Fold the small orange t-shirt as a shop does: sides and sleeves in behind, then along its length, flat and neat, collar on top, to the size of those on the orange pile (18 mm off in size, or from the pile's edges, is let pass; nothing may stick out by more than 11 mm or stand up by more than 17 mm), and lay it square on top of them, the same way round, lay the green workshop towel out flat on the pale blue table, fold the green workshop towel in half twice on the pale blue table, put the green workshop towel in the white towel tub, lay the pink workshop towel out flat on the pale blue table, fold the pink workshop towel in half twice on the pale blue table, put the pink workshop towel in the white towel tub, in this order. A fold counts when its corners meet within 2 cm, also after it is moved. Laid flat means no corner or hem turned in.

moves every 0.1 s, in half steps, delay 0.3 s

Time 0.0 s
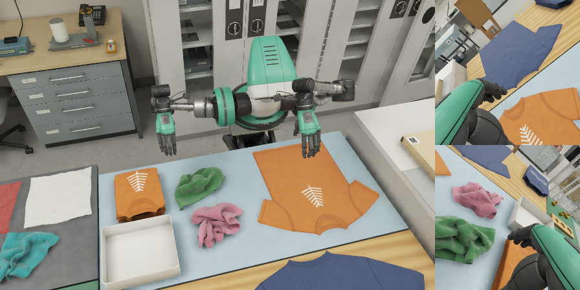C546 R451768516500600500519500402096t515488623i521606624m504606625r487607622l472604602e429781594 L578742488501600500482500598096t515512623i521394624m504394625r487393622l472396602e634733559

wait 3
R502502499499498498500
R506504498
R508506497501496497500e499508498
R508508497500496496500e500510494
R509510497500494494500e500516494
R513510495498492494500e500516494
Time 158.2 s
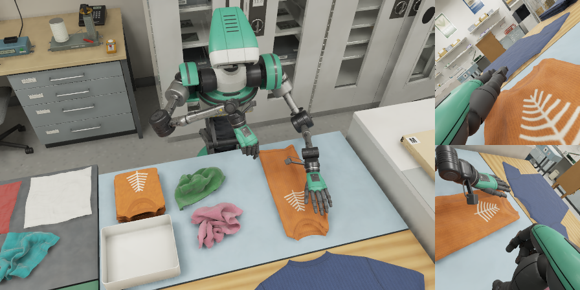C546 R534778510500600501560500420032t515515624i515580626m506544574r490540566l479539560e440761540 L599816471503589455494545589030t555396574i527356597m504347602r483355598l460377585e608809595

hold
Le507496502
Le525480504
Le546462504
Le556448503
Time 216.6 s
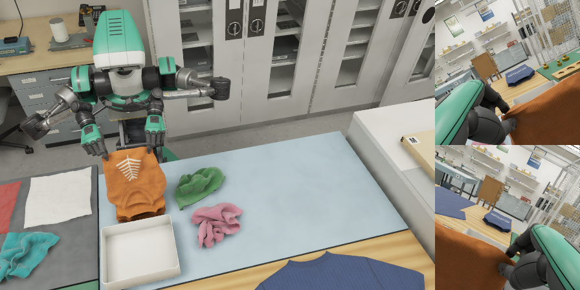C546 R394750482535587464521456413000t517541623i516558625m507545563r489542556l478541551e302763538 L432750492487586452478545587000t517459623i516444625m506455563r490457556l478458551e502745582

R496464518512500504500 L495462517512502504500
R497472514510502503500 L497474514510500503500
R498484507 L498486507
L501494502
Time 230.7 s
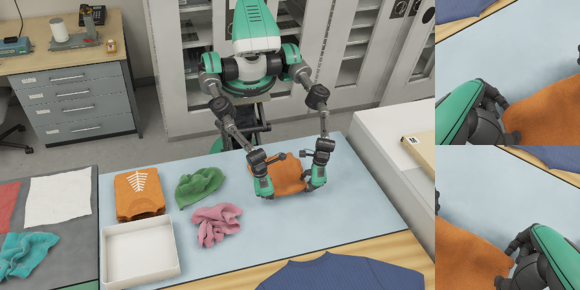C546 R555811485515588544521541411022t515521624i515572625m507543574r490540566l478539559e506760562 L593811495467588533479459589022t515479625i515428626m506457574r490460566l479461559e617761585

R501472485479502495500t500497500i500502500 L505472485479500495500t500503500i500497500e540490515
R500462494476502494500i500502500 L504460492476500494500e550486520
R496450506476500494500t500498500i500502500 L500450504476500494500
R492436520477500496500 L497434520477500496500
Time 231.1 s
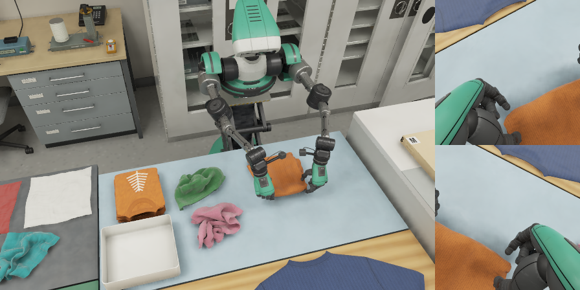C546 R555808482517592536522532408025t515519624i515575625m507543574r490540566l478539559e498763561 L594808492469592525478468592025t515481625i515426626m506457574r490460566l479461559e622761587

R490428531479500495500t500498500i500501500 L495430532479500495500t501501500i500499500
R489428540479500495500t500499500i500501500 L494428541480500497500
R489440545481500494500 L491440544482500496500t500501500
R488456547484498497500 L490456548484500497500
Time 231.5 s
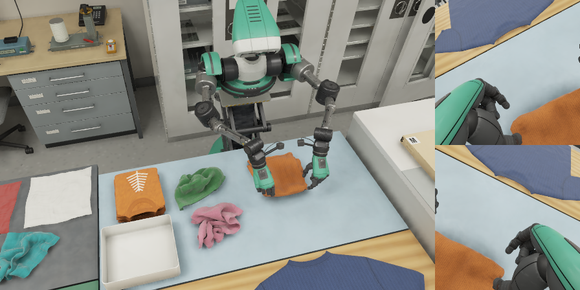C546 R554798483520596521522516404028t515517624i515577625m507543574r490540566l478539559e483766560 L594798493473596510477484596027t515483625i515424626m506457574r490460566l479461559e634757592

R486470550489498498500 L486472550488500496500e541488536
R486478554490498497500 L488480555489502498500e542490538
R484482561490500497500e442504517 L486482561490502497500
R483486568490500497500e441504520 L485486569491500499500
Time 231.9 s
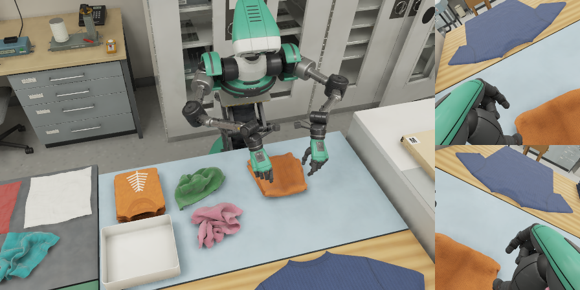C546 R552787491523597508523503403029t515516624i515577625m507543574r490540566l478539559e470767562 L593787501475597497476497597029t515484625i515423626m506457574r490460566l479461559e644755600

R481486571490500497500 L483486570490500497500
R481492571491500499500 L484492572490500497500
R483496564493500498500 L486496565
R487498552496498500500 L489498551496500500500
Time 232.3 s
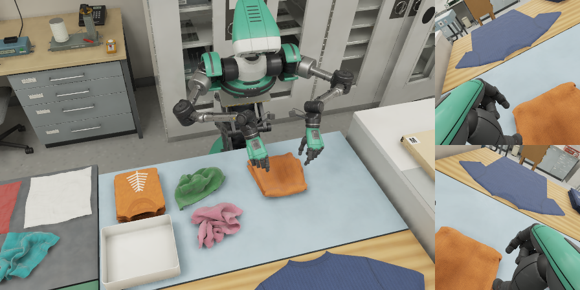C546 R549784503525597501523495403029t515516624i515577625m507543574r490540566l478539559e459768566 L590784513477597489476505597029t515484625i515423626m506457574r490460566l479461559e652754608

R492498535497498499500 L493498534
R496500518 L496500518
hold
L497500499500502500500
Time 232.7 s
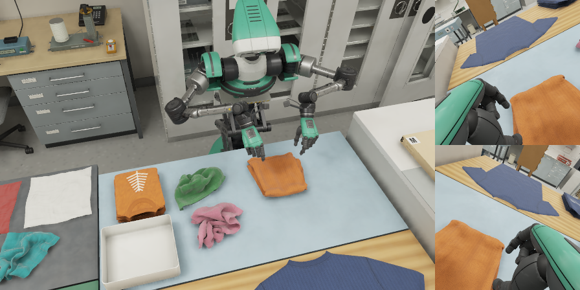C546 R546783515526596496523490403029t515516624i515577625m507543574r490540566l478539559e452770570 L588783525478596484476511597029t515484625i515423626m506457574r490460566l479461559e656755613

L499500498
hold
hold
R497502510498500501500 L497502510497500499500
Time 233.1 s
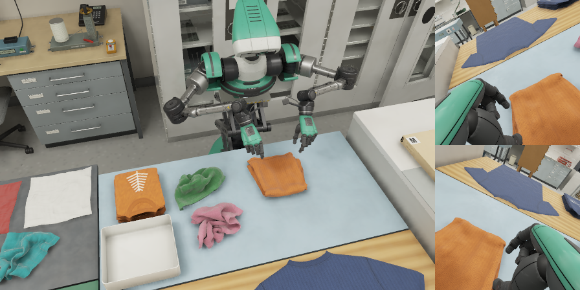C546 R546783517527596496523490403029t515516624i515577625m507543574r490540566l478539559e451770570 L587783526478596484477511597029t515484625i515423626m506457574r490460566l479461559e656755614

R495506521496500500500t500501500 L495508521495500498500t500499500i500501500
R490514538491502499500i500499500 L492516535492500496500
R488520549488502496500 L488522543490500497500
R487526558486500497500 L485528550486500497500e517508528
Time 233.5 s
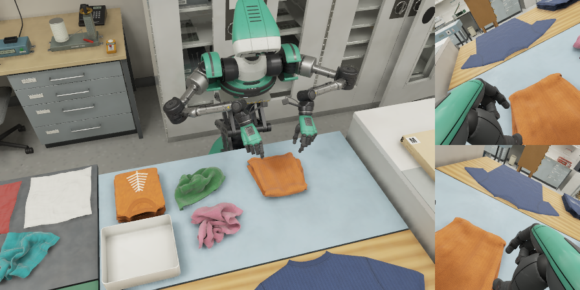C546 R545784518527596495523488403029t515516624i515577625m507543574r490540566l478539559e450770571 L587784528479596483477512597029t515484625i515423626m506457574r490460566l479461559e657755615

R488530560484498497500t500501500i500499500 L485532552484500497500t500499500i500501500
R488534555484500497500t500504500i500496500 L486536550483500495500
R489538551483500495500t500501500i500499500e464510535 L489538545483500495500t500498500i500502500
R490538542483500495500t500504500i500495500e469508533 L489540538483500495500
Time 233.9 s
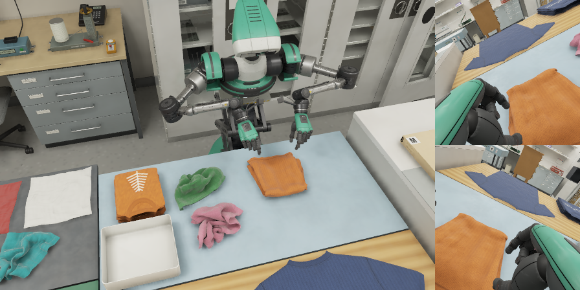C546 R543788528529595485522478405028t515517624i515576625m507543574r490540566l478539559e443773577 L584789537481595474478522595027t515483625i515424626m506457574r490460566l479461559e660757620

R492538535484500497500t500501500i500499500 L490542531483500495500t500498500
R494540525484500497500 L494542524483500495500
R495542517483500495500t500499500 L497542516483500495500
R497544510479500495500i500501500 L499544509481500494500
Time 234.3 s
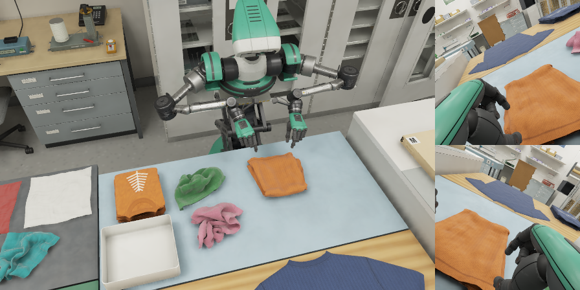C546 R541796537531591474521467408022t515521624i515572625m507543574r490540566l478539559e436775583 L582796544484591463478533592025t515481625i515425626m506457574r490460566l479461559e662762624

R500544504475500494500 L498546505476500494500
R499546503475500494500 L499546503476500494500
R498542501477500496500 L499542503476500494500e497530503
R500534500482500496500 L501534502481500494500e496522501
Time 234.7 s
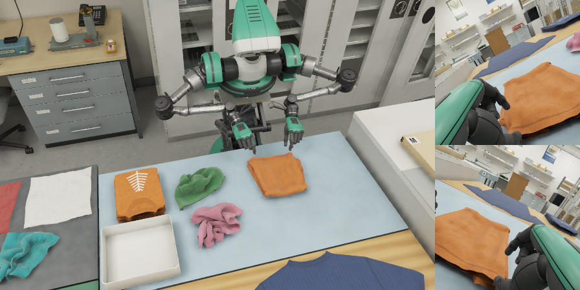C546 R541804539534586462520454414024t515520624i515574625m507543574r490540566l478539559e434780588 L582805546487586451480546586024t515480625i515426626m506457574r490460566l479461559e662768626

R500526500484500497500 L500526500484500497500
R500516500 L500516500491500499500
hold
R500500500499500498500 L500500500499500498500
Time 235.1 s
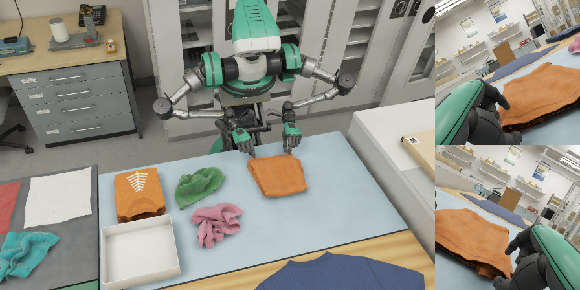C546 R541811539537579451519442421024t515520624i515574625m507543574r490540566l478539559e433785592 L582812546489579440481558579024t515480625i515426626m506457574r490460566l479461559e661774626

hold
hold
R501502497 L501500497
R502504495 L500502496
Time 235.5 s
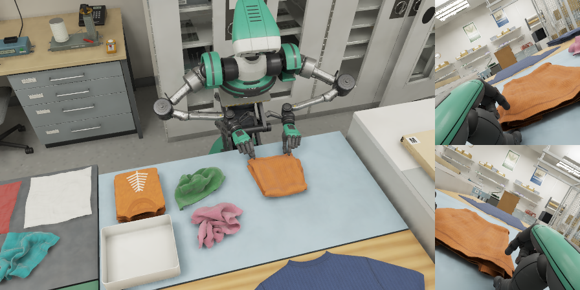C546 R541812539537578449518440422024t515520624i515574625m507543574r490540566l478539559e433785593 L582813546490578438482560578024t515480625i515426626m506457574r490460566l479461559e661775626

R503508490498500501500 L502504493498500501500
R502508489 L501504491i500501500
R503506484 L503502486
R504500482t500501500i500499500 L504502482i500501500
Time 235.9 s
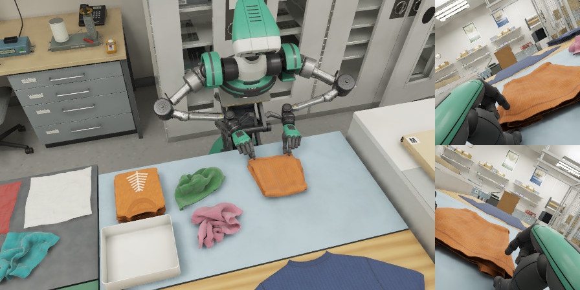C546 R541813538537578449518440422024t515520624i515574625m507543574r490540566l478539559e433786592 L582813545490578438481560578023t515480625i515426626m506457574r490460566l479461559e661775626

R503498480 L505500479t499501500
R504498482 L504500482
R503498484e504496492 L503500484
R502498489e504494492 L502500489
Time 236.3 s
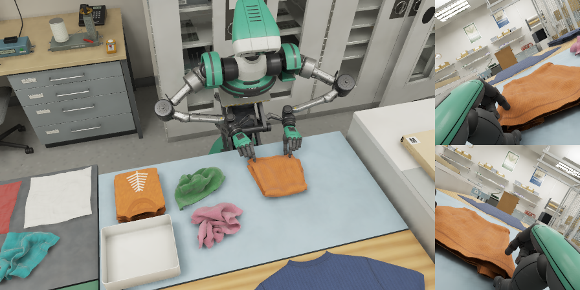C546 R542814534537577449518440422023t515520624i515573625m507543574r490540566l478539559e434787591 L583813542489577438481560578022t515478624i515427626m506457574r490460566l479461559e661775625

R500500494 L500500494
hold
Lt500502500
hold
